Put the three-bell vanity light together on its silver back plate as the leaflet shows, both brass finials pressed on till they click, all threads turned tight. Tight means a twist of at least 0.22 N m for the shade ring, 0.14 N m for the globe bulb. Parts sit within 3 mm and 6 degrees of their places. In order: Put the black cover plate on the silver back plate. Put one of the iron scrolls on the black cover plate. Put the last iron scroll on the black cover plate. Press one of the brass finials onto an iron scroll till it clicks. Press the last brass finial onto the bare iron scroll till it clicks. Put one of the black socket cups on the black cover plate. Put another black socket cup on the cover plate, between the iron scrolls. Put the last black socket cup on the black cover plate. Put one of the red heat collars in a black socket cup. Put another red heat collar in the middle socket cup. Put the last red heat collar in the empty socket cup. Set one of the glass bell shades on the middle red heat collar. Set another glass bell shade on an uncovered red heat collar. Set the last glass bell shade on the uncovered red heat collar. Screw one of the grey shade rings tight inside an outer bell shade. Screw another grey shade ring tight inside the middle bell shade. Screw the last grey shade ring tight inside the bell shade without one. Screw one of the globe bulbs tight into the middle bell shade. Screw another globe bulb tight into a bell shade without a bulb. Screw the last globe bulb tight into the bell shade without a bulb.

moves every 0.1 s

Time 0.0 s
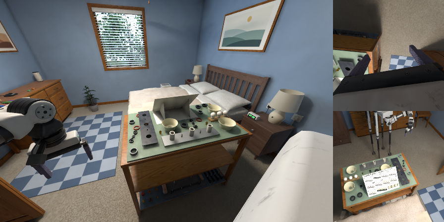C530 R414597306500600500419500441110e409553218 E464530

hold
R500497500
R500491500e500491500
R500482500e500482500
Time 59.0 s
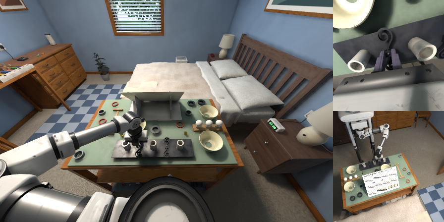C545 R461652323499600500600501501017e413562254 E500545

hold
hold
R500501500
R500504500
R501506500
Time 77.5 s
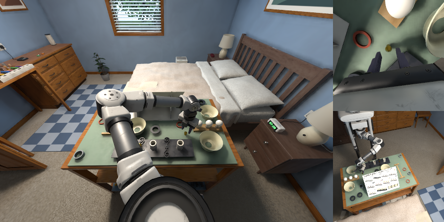C545 R531652351500600500578500437040e453566318 E500545

R500519500
R500518500
R500514500
R500508500
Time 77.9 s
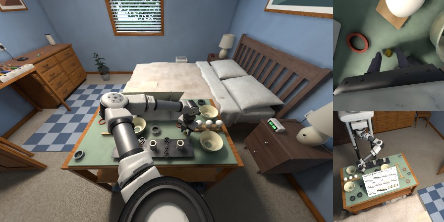C545 R531659351500600500578500437040e453570319 E500545

R500503500
R500501500
hold
hold
R500500500500500500460
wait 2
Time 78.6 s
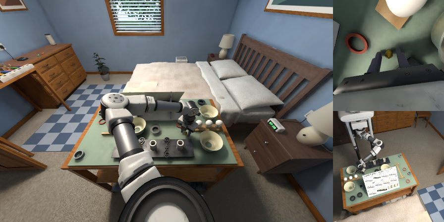C545 R531660351500600500578500437040e454570319 E500545

hold
hold
hold
hold
hold
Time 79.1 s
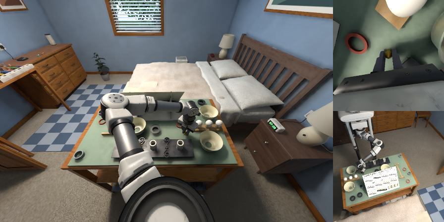C545 R531660351500600500578500437019e454570319 E500545

R499490499
R498472498
R491456492e486477487
R480451483
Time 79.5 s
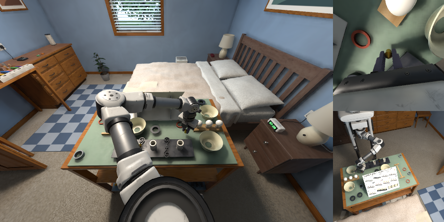C545 R530650350500600500578500437019e451565316 E500545

R467459472
R457474464
R451490458
R449502457
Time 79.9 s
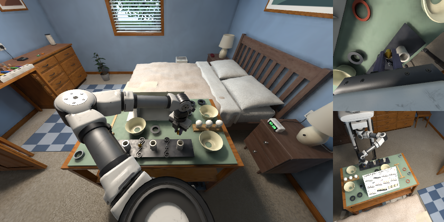C545 R514639336500600501578500437019e435556300 E500545

R456510462
R468517472
R482517484
R492510493
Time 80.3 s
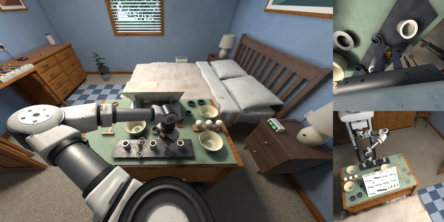C545 R501644324500600500578500437019e425556285 E500545

hold
hold
hold
R500501501
R499502502
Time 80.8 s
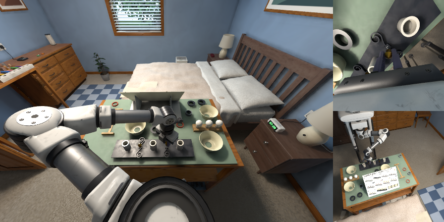C545 R500645324500600500578500437019e425556285 E500545

R499504502500500501500
R500505502
R501505501
R500505500
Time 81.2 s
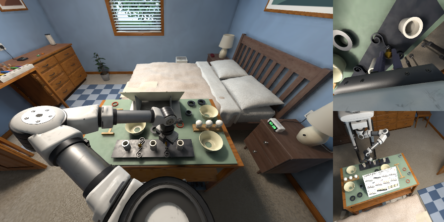C545 R500646324499600500578501437019e425557286 E500545

R500505500
R500505500
R500504500
R500504500
